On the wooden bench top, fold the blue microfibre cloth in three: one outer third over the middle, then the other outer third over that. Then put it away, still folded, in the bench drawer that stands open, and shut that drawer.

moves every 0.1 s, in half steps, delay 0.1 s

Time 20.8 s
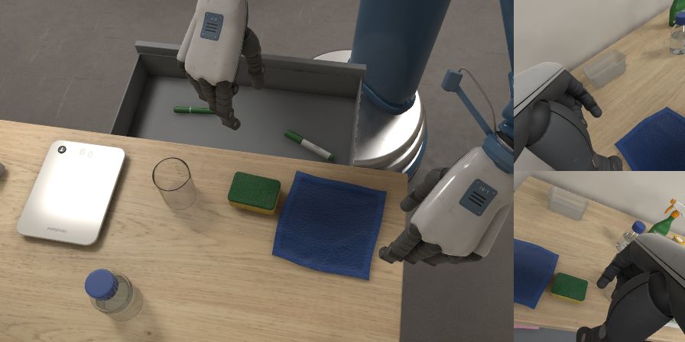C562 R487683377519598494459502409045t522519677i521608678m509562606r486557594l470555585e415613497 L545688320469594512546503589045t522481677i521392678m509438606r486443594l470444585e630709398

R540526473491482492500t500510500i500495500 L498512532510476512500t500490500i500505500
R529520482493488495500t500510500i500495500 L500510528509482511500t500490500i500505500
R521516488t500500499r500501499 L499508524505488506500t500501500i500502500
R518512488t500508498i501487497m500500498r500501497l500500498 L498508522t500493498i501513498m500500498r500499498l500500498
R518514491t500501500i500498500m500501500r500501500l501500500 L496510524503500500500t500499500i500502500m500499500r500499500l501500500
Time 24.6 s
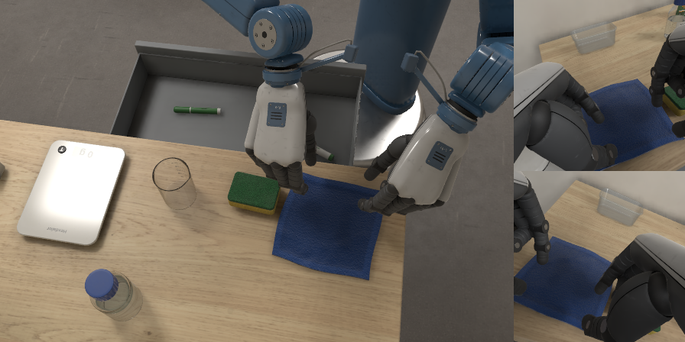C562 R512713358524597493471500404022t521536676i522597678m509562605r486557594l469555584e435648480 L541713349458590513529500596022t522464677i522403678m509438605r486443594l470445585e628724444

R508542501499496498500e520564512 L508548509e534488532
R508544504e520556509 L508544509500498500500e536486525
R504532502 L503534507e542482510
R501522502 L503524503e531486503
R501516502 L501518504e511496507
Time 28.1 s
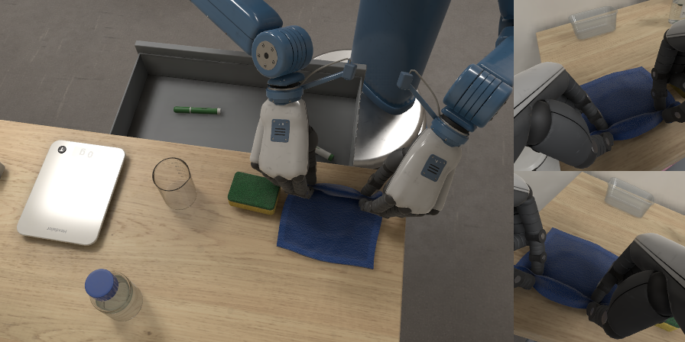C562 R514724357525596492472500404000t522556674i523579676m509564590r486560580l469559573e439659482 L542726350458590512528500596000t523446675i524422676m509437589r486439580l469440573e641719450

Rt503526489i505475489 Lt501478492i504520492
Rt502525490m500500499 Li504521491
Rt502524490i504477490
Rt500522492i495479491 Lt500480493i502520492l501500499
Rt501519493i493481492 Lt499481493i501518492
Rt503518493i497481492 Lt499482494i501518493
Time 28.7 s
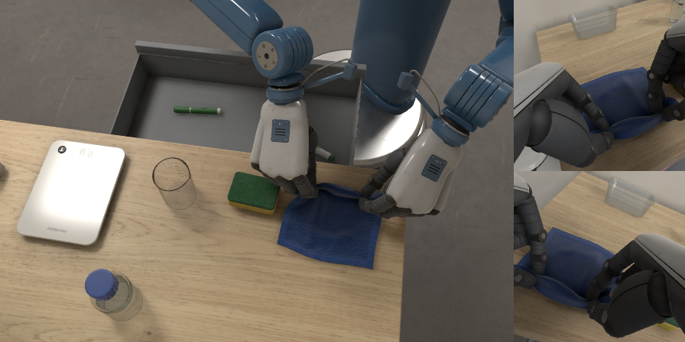C562 R514725357525596492472500404000t521559674i530577676m509564589r486561580l469559573e439660482 L542726350458590513528500596000t525445675i525422676m509436589r486439580l469440573e641719450

Rt505515495i500482493 Lt499483494i501516494
Rt506512497i501486495 Lt500484495
Rt505509498i500488496 Lt500485495i502515495
Rt506508498i501490497 Lt500487496i502513496
Rt506505499i501493498 Lt500488496i502512496
Rt505502500i500496499 Lt500490497i502510497
R498498501t506501500i500498499m500500501 L501502502t499492498i501508498m500500499
R499490498503500500500t505500501i499499500m500500503r500500501l501499501 L500494500503500497500t499493498i501506498
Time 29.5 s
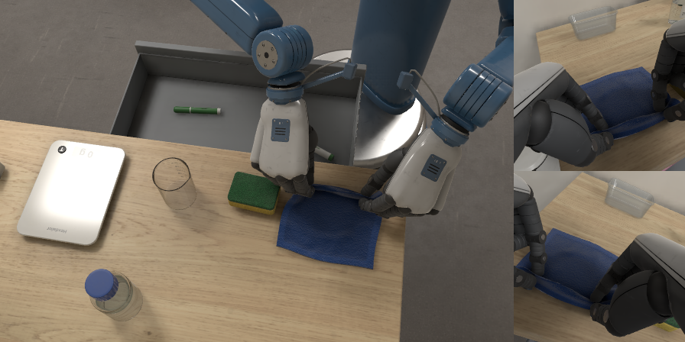C562 R514724357525596492473500404000t517557675i524578677m510564589r486561580l469559573e439659482 L542725350458590512528500596000t523446675i523422677m509436589r486439579l469440572e641719450

R498476494509498498500t504499501i499500500m500499505r500499503l501499503 L499478496506502498500t499494498i501505498
R496458488513496497500m499499506r500498505l501498504 L498458491510506497500t499495499i501503499m500500501
R494454477515496496500m499499506r500498505l501498505 L495452481513508497500t499498500i500501500m500501503r499501502l501501502
R492462465515496496500t501500500i500501500m500499505r500499505l501499504 L491460466516508495500m500501505r500501503l501502503
R489486460515496496500m500499505r500499504l500499504 L490482459516508495500m499501505r500501504l501502504
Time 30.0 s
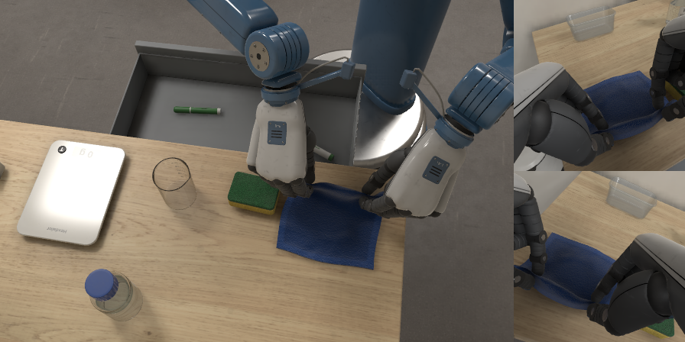C562 R513718354528596501474508404000t520555676i523579677m509562595r486559585l470557577e440652477 L541719348460590520531493595000t523447676i524421677m510436590r486439580l469441572e641718437

R490510465515496496500t501499500m500500504r500500503 L490508462515508496500i500501500m499501505r500501504l501501504
R494524479510496497500m500500503r500500503l500499502 L494524477510506497500t499499500m500501504r500501504l501501504
R498522494504498499500m500500502l501500502 L498522494m500501504r500501504
R500512503m500500502r500499502 L500512503500500500500i500501500m500500504r500501503l500501503
Lm500500504r500501503
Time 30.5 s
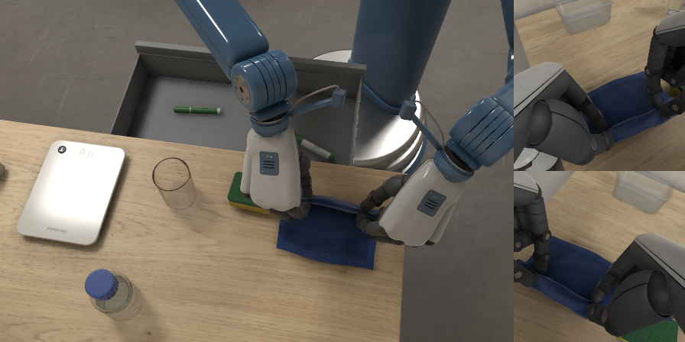C562 R511720347531594513479520404000t521554676i523580678m509562601r486558590l470556581e447650469 L540721340465588532536481591000t522447677i523421678m509438597r486441587l470443578e638715422

Rl500500501 Lr500501503l500500502
Lm500500502l501500502
Lm500500502r500500502
hold
L501496504l500500501
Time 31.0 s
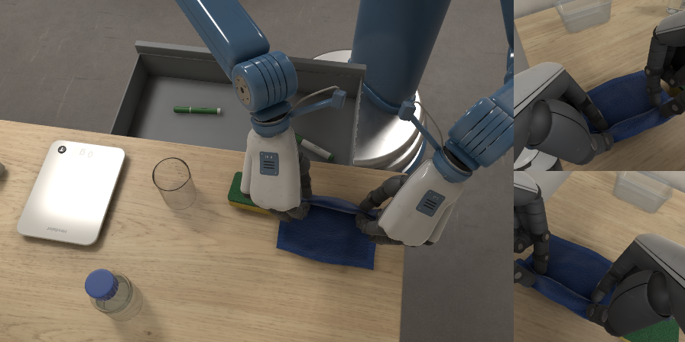C562 R511721347530595513478520404000t521554676i523580678m509562603r486557591l470556583e447650470 L539722341465588532536481592000t522447677i523421678m509438602r486442591l470444582e638716423

R500498503500500500500 Lt499499500
R497498503t500498500i499502500m500500501r500500501 L498496501t499501500i499498500m500500501r500500501l500500501
R497498500t500494501i499505501m500500502r500500502l501500501 L497498500t499505500i499495500m500500502r500501502l500500502
R497498497t500493501i499506501m500500503l500500502 L496498498t500506500i499493500m500500503
R498498494 L497496497t500505500r500500502
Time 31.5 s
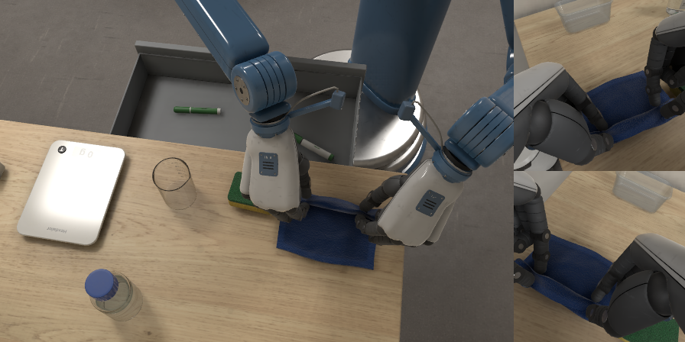C562 R511721347530594513478520404000t521552676i523582678m509562604r486557592l470556583e447650469 L539722341465588532536481592000t521448677i523419678m509438604r486442592l470444583e638716422

R497496493t500497500 L498496491t500503500
R497496487500500500500r500500501 L496498485
R494496479 L494498479
R493498475 L493498475
R491498473 L493496472
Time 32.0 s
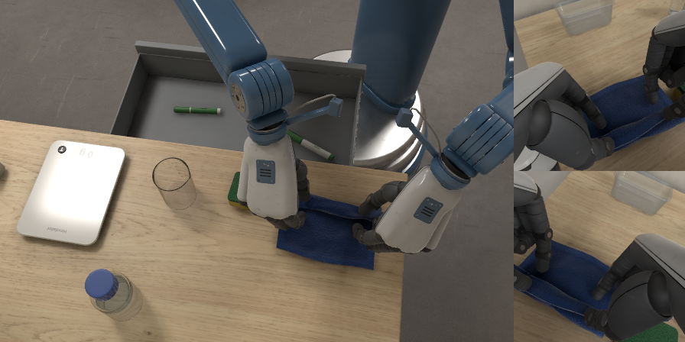C562 R510721343530594513479520404006t521547677i522586678m509562606r486557594l469556585e450649467 L538722337465588532536481591006t521454677i522414678m509438606r486443594l469444584e637715419

R493496472t500499500i500502500 L491494473t500501500i500498500
R493490475497502503500t500496500i499504500 L493490475497498500500t500504500i499496500
R491482476493502503500t500499500i500501500 L492484478494498502500t500501500i500498500
R493472475487504503500t500497500i499504500 L492472478488494504500t500504500i499496500
R493468475483504504500t500494500i499506500 L494466477485492504500t500506500i499493500
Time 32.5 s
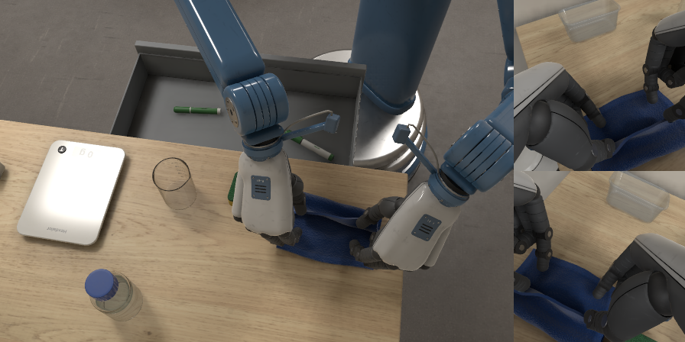C562 R507719335530595512478519404010t521544677i522588678m509562606r486557594l469556585e455647463 L536721329464588531535483592010t521456677i522412678m509438606r486443594l469444584e634714413

R495474481485504504500t500491500i499509500 L495472481487494503500t500508500i499491500
R494484487490502503500i500507500 L497484487491496502500
L498494494i500497500
R500496500
L500496503498500501500
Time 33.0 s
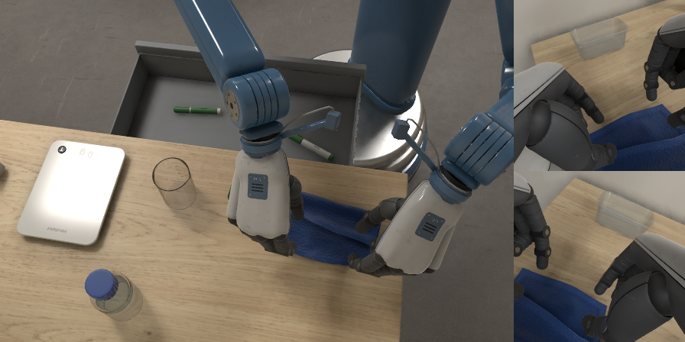C562 R505715330527596502475509403022t521536677i522596678m509562606r486557594l469556585e454646463 L534716324461590521532491595022t521464677i521403678m509438606r486443594l469444584e632715412

hold
hold
hold
R501498504t501501500i500499500 Lt500499500
R503502507t501505500i500495500 L501502504t500495500i500504500
R504504515502502499500t501506500i500494500 L502506506502500499500t500494500i500507500
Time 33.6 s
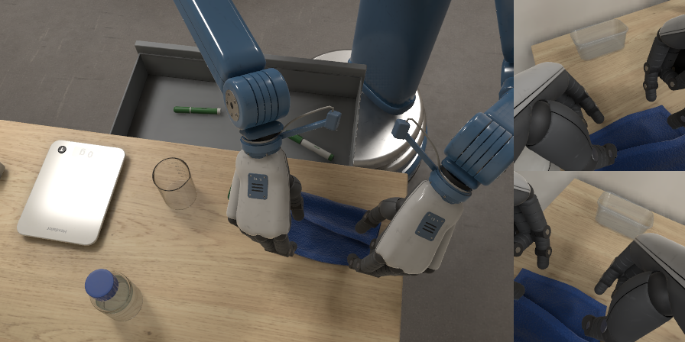C562 R505715330527596501475508403022t521536677i522597678m509562606r486557594l469556585e454646463 L534716324461590521532492595022t521464677i521403678m509438606r486443594l469444584e632715412

R506506521t500505500i500494500 L502512509t500495500i500505500
R506508523503500500500t500504500i500494500e501514504 L502512509502500499500t500496500i500505500
R509510524t499504500 L503514510t500496500i500505500
R506512523503498500500t500504500 L503514507503502500500t500501500i500501500
R505512522504500499500t500501499i500496499 L503516507t501492498i501508498m500500498r500500498l501500499
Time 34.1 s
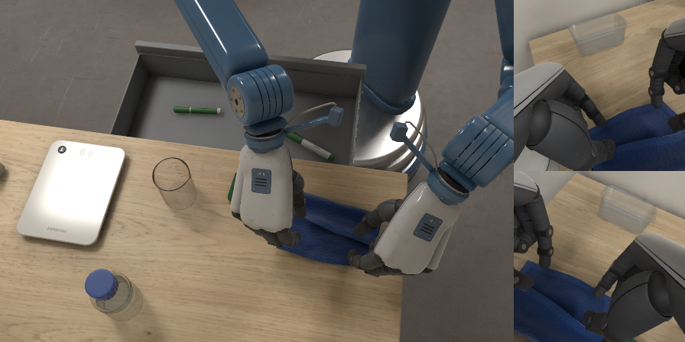C562 R507717334528596503475510404010t522543677i522588678m509562606r486557594l469556585e452648465 L534719325461590522532490594010t521456677i522411678m509438606r486443594l469444584e633715414

R505514519t500506499i501492498m500500497r500500497l501500498 L502516506t500499500i500501500m499500500r499500500l501501500
R504516515t500501500i500500499m499500500r499500500l501500500 L501516504t500497499i500504499m500500499
R503518510i500503501 L500514503t500492498i501509498m500500497r500500497l500500498
R502516506i499505501 L501512502t500501501i500499501m500500501r500500501l500500501
R503516503 L503510503t500502501i500497501m500500501r500500501l500500501
